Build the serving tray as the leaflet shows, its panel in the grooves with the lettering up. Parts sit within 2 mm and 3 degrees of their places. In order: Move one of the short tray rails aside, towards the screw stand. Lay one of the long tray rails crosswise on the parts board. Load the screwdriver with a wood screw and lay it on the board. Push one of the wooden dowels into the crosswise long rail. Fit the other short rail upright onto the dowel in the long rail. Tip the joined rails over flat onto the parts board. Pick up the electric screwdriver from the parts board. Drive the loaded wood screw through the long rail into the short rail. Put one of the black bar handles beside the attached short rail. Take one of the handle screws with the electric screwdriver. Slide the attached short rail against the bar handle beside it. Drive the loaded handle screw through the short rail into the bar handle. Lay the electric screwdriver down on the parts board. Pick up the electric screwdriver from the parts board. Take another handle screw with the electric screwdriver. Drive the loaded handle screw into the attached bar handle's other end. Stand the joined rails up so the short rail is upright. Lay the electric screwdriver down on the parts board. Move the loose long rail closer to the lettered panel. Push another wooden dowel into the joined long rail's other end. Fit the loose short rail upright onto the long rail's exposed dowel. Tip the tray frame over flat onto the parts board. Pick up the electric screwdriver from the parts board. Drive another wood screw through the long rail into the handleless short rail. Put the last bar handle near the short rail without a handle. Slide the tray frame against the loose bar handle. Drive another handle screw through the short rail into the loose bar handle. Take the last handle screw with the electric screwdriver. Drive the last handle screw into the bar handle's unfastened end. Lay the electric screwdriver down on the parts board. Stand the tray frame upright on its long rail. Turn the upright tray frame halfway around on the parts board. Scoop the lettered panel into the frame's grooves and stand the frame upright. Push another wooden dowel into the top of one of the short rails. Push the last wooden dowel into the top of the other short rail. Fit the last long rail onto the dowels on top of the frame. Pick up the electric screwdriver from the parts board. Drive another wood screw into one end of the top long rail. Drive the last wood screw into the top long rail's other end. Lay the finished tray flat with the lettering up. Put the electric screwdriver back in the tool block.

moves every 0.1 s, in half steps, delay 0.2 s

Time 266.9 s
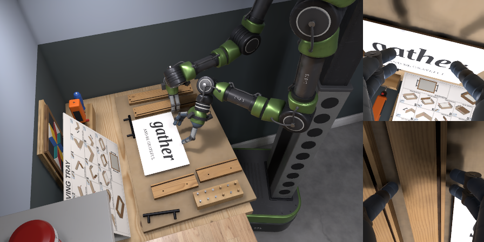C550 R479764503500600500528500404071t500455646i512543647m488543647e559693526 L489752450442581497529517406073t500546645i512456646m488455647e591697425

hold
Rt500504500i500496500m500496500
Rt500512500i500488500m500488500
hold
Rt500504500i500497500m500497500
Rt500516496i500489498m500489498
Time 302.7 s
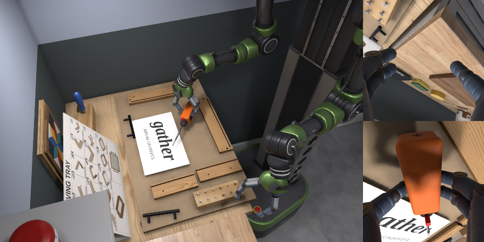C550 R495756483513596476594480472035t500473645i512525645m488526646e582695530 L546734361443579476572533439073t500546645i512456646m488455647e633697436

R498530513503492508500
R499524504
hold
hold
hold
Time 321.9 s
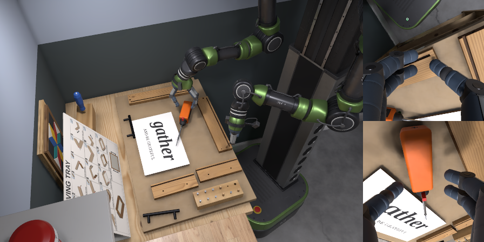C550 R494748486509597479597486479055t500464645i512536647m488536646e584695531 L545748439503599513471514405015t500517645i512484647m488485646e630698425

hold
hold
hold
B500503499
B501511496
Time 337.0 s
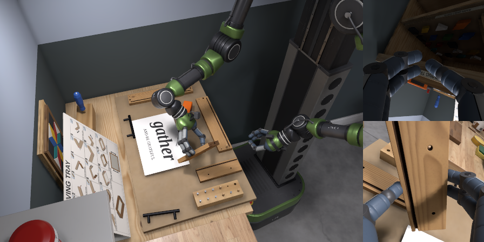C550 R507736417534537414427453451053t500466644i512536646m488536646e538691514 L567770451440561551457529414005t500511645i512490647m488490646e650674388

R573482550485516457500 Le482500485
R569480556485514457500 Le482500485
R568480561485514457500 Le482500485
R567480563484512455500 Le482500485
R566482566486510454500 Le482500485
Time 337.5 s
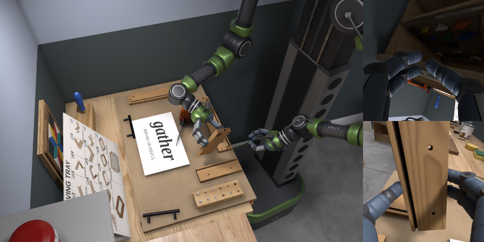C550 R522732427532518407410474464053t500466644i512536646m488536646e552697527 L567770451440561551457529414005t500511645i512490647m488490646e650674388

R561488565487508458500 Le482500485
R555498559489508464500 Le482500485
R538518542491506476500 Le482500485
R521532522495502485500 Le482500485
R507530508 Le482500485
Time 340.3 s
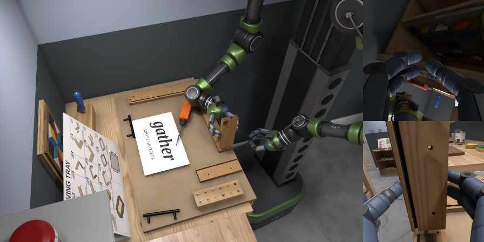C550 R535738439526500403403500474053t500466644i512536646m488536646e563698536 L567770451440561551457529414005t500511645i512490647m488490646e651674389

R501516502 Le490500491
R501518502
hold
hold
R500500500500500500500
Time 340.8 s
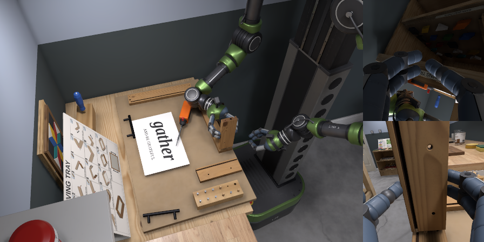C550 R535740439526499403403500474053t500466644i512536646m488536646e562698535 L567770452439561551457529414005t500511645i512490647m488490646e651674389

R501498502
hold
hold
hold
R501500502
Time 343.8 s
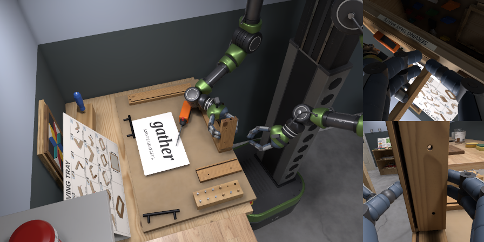C550 R535740439526500403403500474053t500466644i512536646m488536646e562698535 L562754441420553527509556418005t500511645i512490647m488490646e658670389

L490462491523456498500
L489464493523456498500
L489464498523458498500
L489464500523458498500
L488464502523458498500
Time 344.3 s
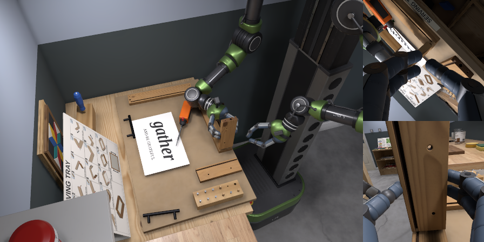C550 R535740439526500403403500474053t500466644i512536646m488536646e562698535 L560745438414551508535569437005t500511645i512490647m488490646e658670390

L489466504523456500500
L489468506523456500500
L489468510523458500500
Rt500537487 L488470513523458498500
L488470515525458498500
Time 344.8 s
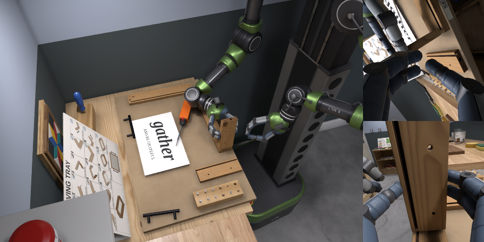C550 R535740439526500403403500474053t500466644i512536646m488536646e562698535 L558739438415551491550577460005t500511645i512490647m488490646e655674392

L489470517525458499500
L490472519525458499500
L488472521525460499500
L488474521525458498500
L487474524527460497500
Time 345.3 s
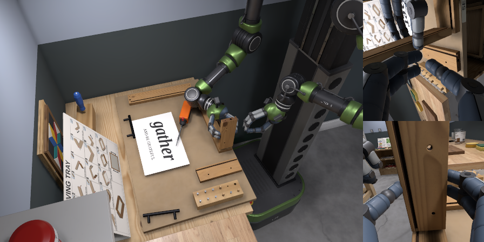C550 R535740439526500403403500474053t500466644i512536646m488536646e562698535 L555733440421555474559581494005t500511645i512490647m488490646e651679397

L489476527527458497500
L489476527527460497500
L489476527527460497500
L489478527527460497500
L487478528526460495500
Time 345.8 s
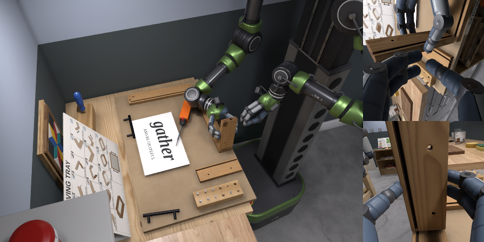C550 R535740439526500403403500474053t500466645i512536646m488536646e562698535 L553728445430562465558578523005t500511645i512490647m488490646e647685405

L487478528528460494500
L487478528528460494500
L489480527528460494500
L489480527528460494500
L488480526528460494500
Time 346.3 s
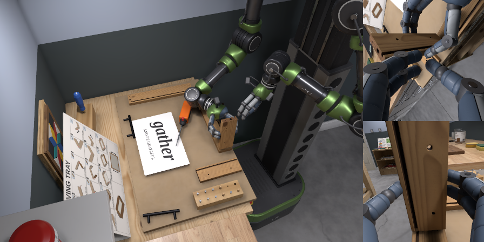C550 R535740439526500403403500474053t500465645i512536646m488536646e562698535 L550724450443572459549569553005t500511645i512490647m488490646e640690414

L485480522528460494500
L486482520527460492500
L485482518527460492500
L485482516527462492500
L484482514527462492500
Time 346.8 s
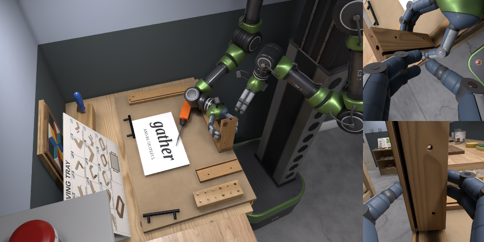C550 R535740439526500403403500474053t500465645i512536646m488536646e562698535 L548720455460583461531552579005t500511645i512490647m488490646e634694422

L484482510527462492500
L485482505526460491500
L483480500526460491500
L483482495526460491500
L481480490526460491500
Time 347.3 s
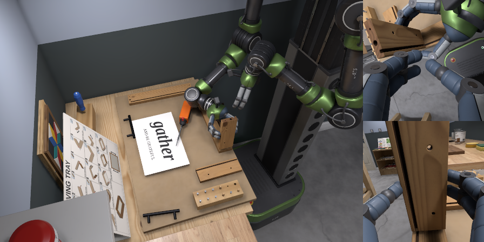C550 R535740439526500403403500474053t500465645i512536646m488536646e562698535 L545717457476592469509534594005t500511645i512490647m488490646e629696429

L482482485526460491500
L479480478524458491500
L479480471524458491500
L478478463523458492500
L478478457523458492500
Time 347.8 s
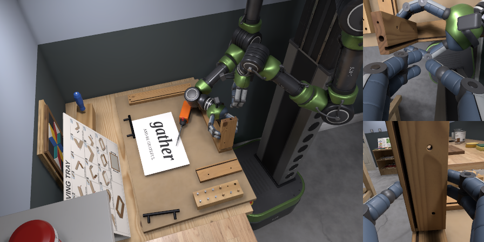C550 R535740439526500403403500474053t500465645i512536646m488536646e562698535 L541714454488597480485518597005t500511645i512490647m488490646e624697434

L476476451523458492500
L475478447521460493500
L478488450517466494500
L483502457513472495500
L491520474508482497500
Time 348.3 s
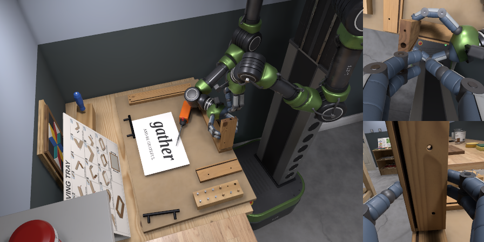C550 R535740439526500403403500474053t500465645i512536646m488536646e562698535 L536709445498600495458504591005t500511645i512490647m488490646e617698437

L497530486
L501526497
hold
hold
hold
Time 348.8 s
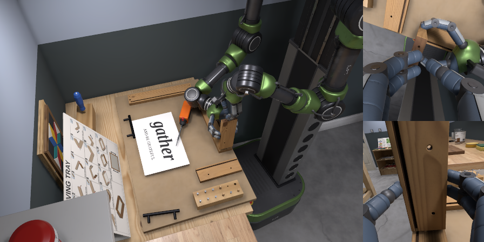C550 R535740439526500403403500474053t500465645i512536646m488535646e562698535 L534713440500600500449500586005t500511645i512490647m488490646e619698438

hold
hold
hold
L502500499
hold
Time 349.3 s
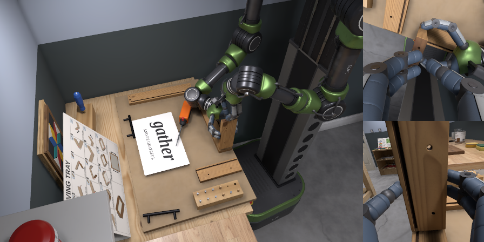C550 R535740439526500403403500474053t500465645i512536646m488535646e562698535 L534714440500600499449501586005t500511645i512490646m488490646e619698438

hold
hold
hold
hold
hold
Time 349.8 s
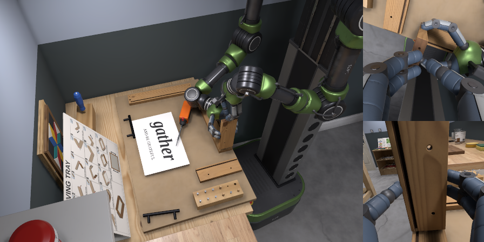C550 R535740439526500403403500474053t500465645i512535646m488535646e562698535 L534714440500600499449501586004t500511645i512490646m488490646e619698438

hold
Rt500533490i500471492m500470490
Rt500514497i500487498m500487497
Rt500499500i500501500m500501500
Rt500498500i500502500m500502500 Lm500499500
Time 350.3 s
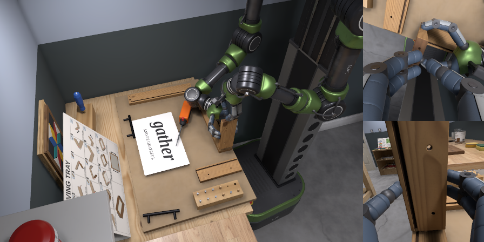C550 R535740439526500403403500474053t500465645i512535646m488535646e562698535 L534714440500600499449501586004t500511645i512490646m488490646e619698438

Rt500498500i500503500m500503500 Li500499501m500499501
Rt500497500i500504500m500503500
Rt500492500i500507500m500507500
Ri500505500m500505500
Li500499500
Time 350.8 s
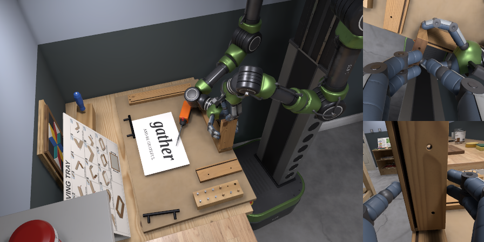C550 R535740439526500403403500474064t500460645i512541646m488540646e562698535 L534713440500600499449501586005t500511645i512490647m488490647e619698438

Rt500498500 Lm500499500
Rt500500501m500501501
hold
hold
R503498501 L503500501
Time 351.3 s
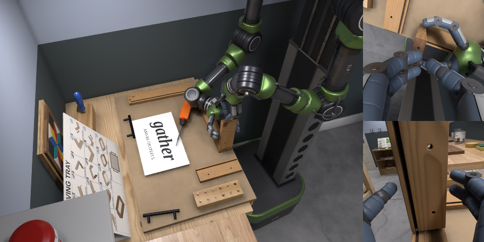C550 R535740439526500403403500474072t500455645i512543646m488544646e562698535 L534713440500600499449501586005t500511645i512489647m488490647e619698438

hold
hold
hold
hold
hold
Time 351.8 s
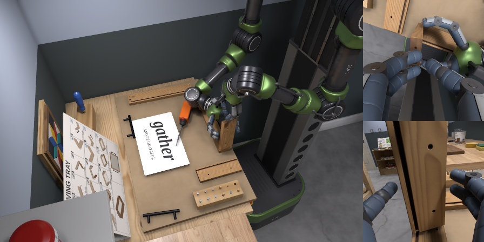C550 R535740439526500403403500474072t500455646i512543646m488544647e562698535 L534713440500600499449501586005t500511645i512489647m488489647e619698438

R504498499
hold
hold
hold
hold
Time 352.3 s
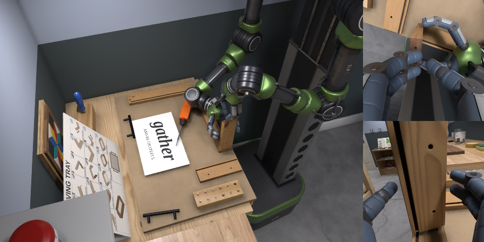C550 R535740439526500403403500474072t500455646i512543646m488544647e562698535 L534713440500600499449501586005t500511645i512490646m488490646e619698438

L503504501
L503510501
L503516501
L503522501i500499501
L503526501m500498502
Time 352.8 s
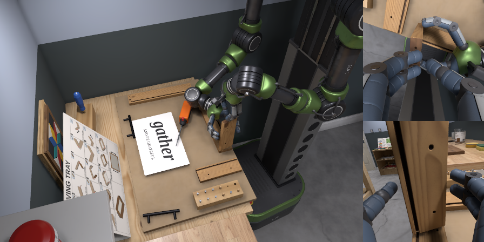C550 R535740439526500403403500474072t500455646i512543646m488544647e562698535 L534714440500600499449501586004t500511645i512491646m488491646e619698438

L503528501502500499500
L501526502m500496503
L501526502i500496503m500495503
L501528502i500495504m500494504
L501530502i500494504m500493504
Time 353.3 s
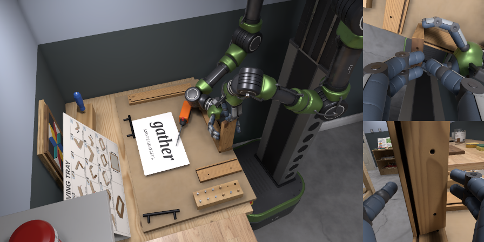C550 R535740439526500403403500474072t500455646i512543646m488544647e562698535 L535715440500600499449500586002t500511645i512492645m488493645e620698438

L501528502i500493504m500492505
L501530502i500491505m500491505
L502528499i500490505m500489505
L502530499i500488506m500487506
L503532497i500487506m500486506
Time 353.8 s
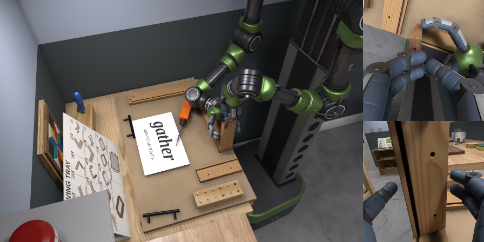C550 R535740439526500403403500474072t500455646i512543646m488544647e562698535 L534716441499600499449500586000t500511645i512495644m488495644e620697438

L501520497i500490503m500489504
L504512499i500496501m500494502
L504512501i500503498m500497500
L504516501i500507497m500500499
L503518501i500507497m500501499
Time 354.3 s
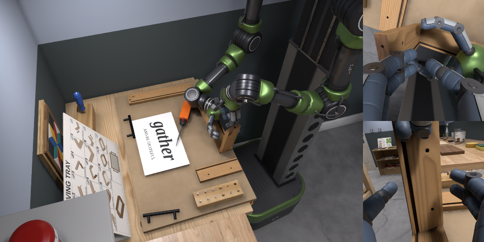C550 R535740439526500403403500474072t500455646i512543646m488544647e563698536 L534721440500600500449500586012t500511645i512482650m488483650e622697439

L502518499m500502499
L502518499m500502499
L502518499m500503499
L503518501m500502499
R503500501 L503518501m500502499
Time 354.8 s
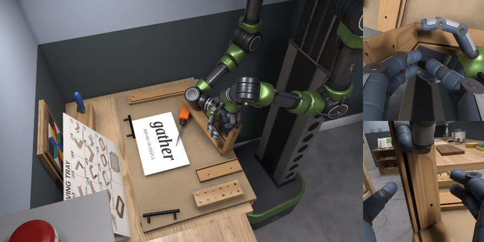C550 R535740439526500403403500474072t500455646i512543646m488544647e562698535 L534725440500600500449500586006t500511645i512489647m488487648e624697439

L503518501
L503518501m500501499
L502518499
L503514501
hold
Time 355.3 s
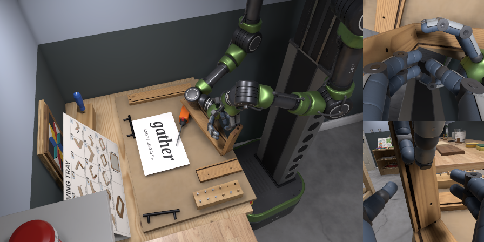C550 R535740439526500403403500474072t500455646i512543646m488544647e562698535 L534728440500600500449501586005t500511645i512489647m488490647e625697439

hold
hold
hold
hold
L502500499
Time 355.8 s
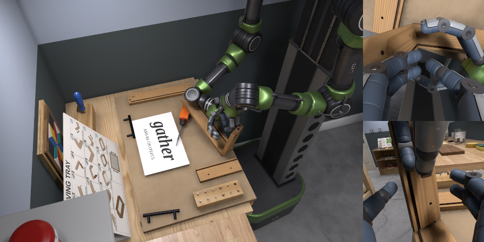C550 R535740439526500403403500474072t500455646i512543646m488544647e562698535 L534730440500600500449500586005t500511645i512489647m488490646e625697439

hold
Lm500499501
hold
hold
hold
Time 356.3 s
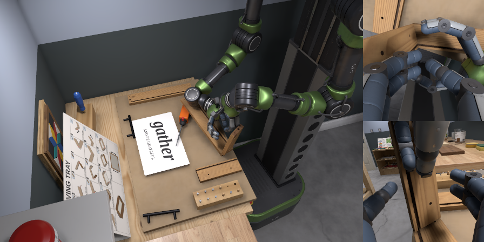C550 R535740439526500403403500474072t500455646i512543646m488544647e562698535 L534730440500600500449500586005t500511645i512489647m488490647e625697439

Lm500499500
hold
hold
hold
L503494501
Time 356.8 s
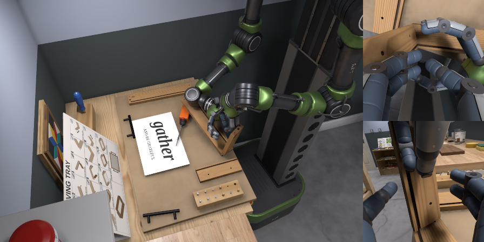C550 R535740439526500403403500474072t500455646i512543646m488544647e562698535 L534730440500600500449500586005t500511645i512489647m488490647e625697439

L503490501
L503486501
L503486501m500501500
L503486501
L503486501
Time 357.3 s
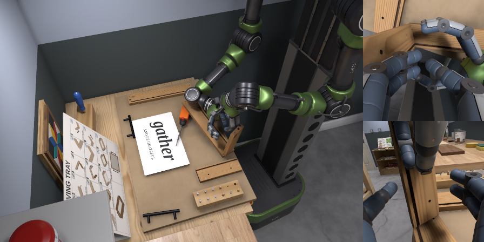C550 R535740439526500403403500474072t500455646i512543646m488544647e562698535 L534729440500600500449500586005t500511645i512489647m488489647e625697439

L503484501
L501484502
L501484502
L503486501
L503484501
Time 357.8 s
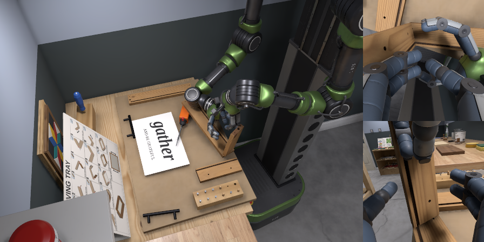C550 R535740439526500403403500474072t500455646i512543646m488544647e562698535 L534726440500600500449500586005t500511645i512489647m488490647e624697439

L503480501
L503470501
L503460501
L503452501
L502446499
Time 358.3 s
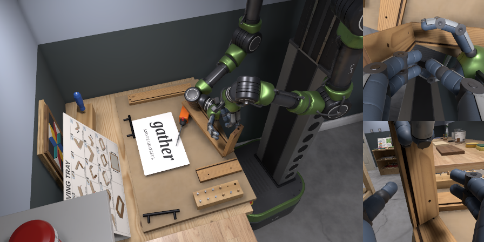C550 R535740439526500403403500474072t500455646i512543646m488544647e562698535 L534721440500600500449500586005t500511645i512489647m488490647e622697439

L503444497
L506442492
L507444489
L506450487
L506464492
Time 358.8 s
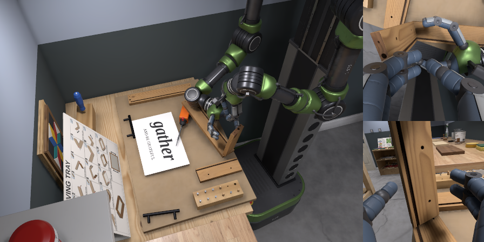C550 R535740439526500403403500474072t500455646i512543646m488544647e562698535 L535710439500600500449500586005t500511645i512489647m488490647e617698438

hold
hold
hold
hold
R499498503498498507500 L498504501501494504500t500509501i500492500m500491500
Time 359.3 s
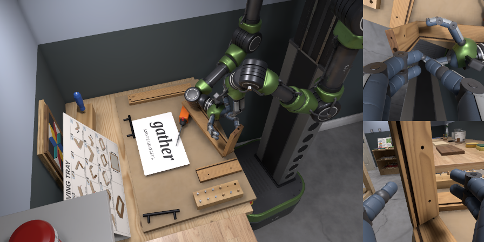C550 R535740439526500403403500474072t500455646i512543646m488544647e562698536 L535705438500600500449500586005t500511645i512489647m488490647e614698437

R497498503497496516500 L495508498507488508500t500517501i500484500m500483500
R494496506495492527500 L494516483511478507500t500516500i500484500m500483500
R492496507495488534500 L499522467516474503500
R491496510495486540500 L519526446517470500500
R491496510494486543500 L543528436518472502500
R489494510495486544500 L554524443513474506500
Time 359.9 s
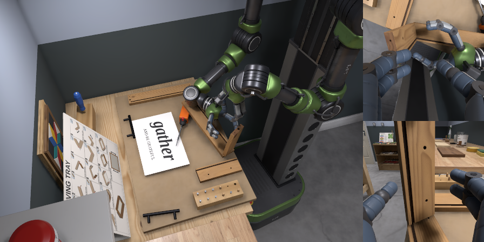C550 R534740440531502405406485470072t500455646i512543646m488544647e562698535 L534708435497600506439493579038t500528646i512473647m488473647e618698439

R491494512495486544500 L551516458509480507500
R490494512495486546500 L533508480
R488494513495486546500
R486494514495486546500
R484494514497484546500
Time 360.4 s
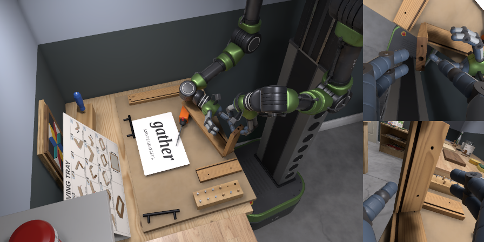C550 R532739442538509408419455462072t500455646i512543646m488544647e562698535 L543712425492599514428484568040t500529646i512472647m488472647e626696446

R485492516497484546500
R485492518497484546500
R486492520496484544500 L504498501
R484492521497484546500
R482490521499484545500
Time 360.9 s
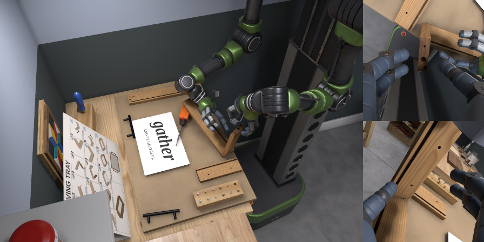C550 R528738445544520412442431456072t500455646i512543646m488544647e563698536 L543712425492599514428485568040t500529646i512472647m488472647e626696446

R482492521499484545500
R481492524499484545500
R481492524499484545500
R482490526499482545500
R482490528499482545500
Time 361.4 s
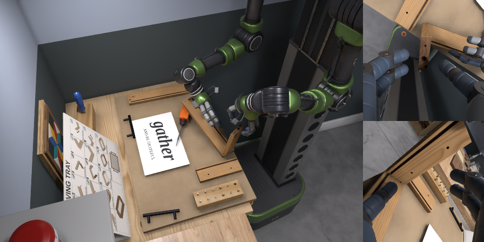C550 R524737450545533417472417452072t500455646i512543646m488544647e565698537 L543712425492599514428485568040t500529646i512472647m488472647e626696447

R482490528498482543500
R481492530498482543500
R481492530500482542500
R481492530501482544500
R483490529499482545500
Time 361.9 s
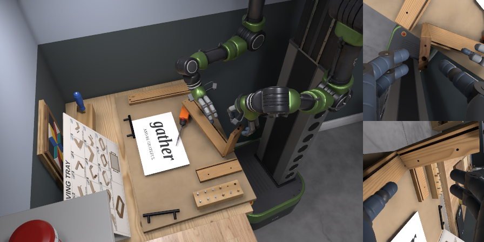C550 R519735456543547423509413451072t500455646i512543646m488544647e568698540 L543712425492599514428485568040t500529646i512472647m488472647e626696447

R484492531499482545500
R485492531499480545500
R485492531499480545500
R485492531498480543500
R485492531498482543500
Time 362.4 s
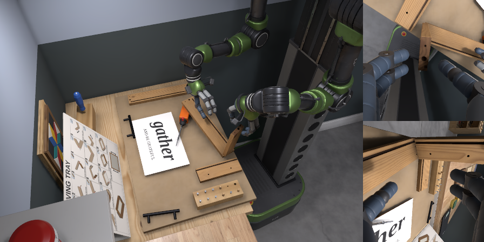C550 R516734462537559428539420455072t500455646i512543646m488544647e573698543 L543712425492599514428485568040t500529646i512472647m488472647e626696447

R485494531498482543500
R487494530498482543500
R487494530496482544500
R489494529496482544500
R489494529498482541500
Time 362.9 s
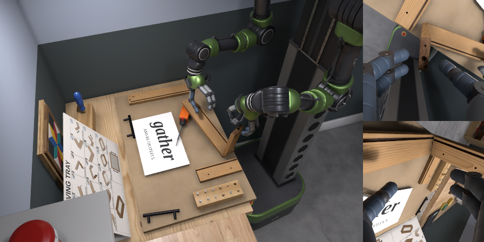C550 R512733469526568432570438464072t500455646i512543646m488544647e581696548 L543712425492599514428485568040t500529646i512472647m488472647e626696447

R490494527497484539500
R493496522499486532500
R495498517498490524500
hold
R499500504498498507500
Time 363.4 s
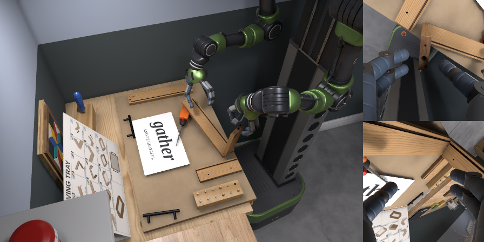C550 R510732473516572433586456474072t500455646i512543646m488544647e588694552 L543712425492599514428485568040t500529646i512472647m488472647e626696447

hold
hold
hold
L499516504t500496500i500505500m500505500
L498532507499500503500t500495499i500504499m500505499
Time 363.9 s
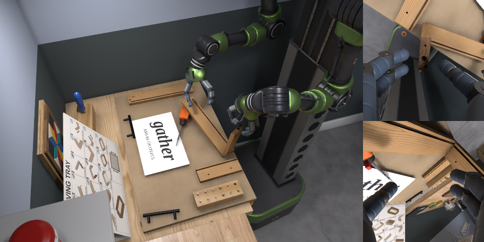C550 R509732474514573433588460475072t500455646i512543646m488544647e590693553 L543712425492599514428485568040t500529646i512472647m488472647e626696447

L497548510t500483494i500514496m500514496
L497554510t500496499i500504499m500504499
R501498502 L495558510t500486496i500512497m500511497
L497560510t500507503i500495502m500496502
L494560508
